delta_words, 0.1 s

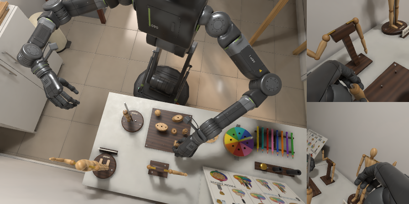R -318 720 273, 53 82 -19, 27 -38 -89, 50, tips 15 14 125, 21 79 126, 4 80 125, -12 80 122, -27 82 109. L 119 954 103, -29 94 17, 52 0 86, 15, tips 15 -32 124, 21 -62 125, 4 -62 125, -13 -57 122, -28 -59 110. Base. Camera 1033, 0 94 33, 100 0 0

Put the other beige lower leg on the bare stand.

R right 0 open 1t500500500i500500500m500500500r500500500l500500500 L up 3 tipaway 0 close 14t500496499i500502499m500501499r500499500l500500500 B500500500
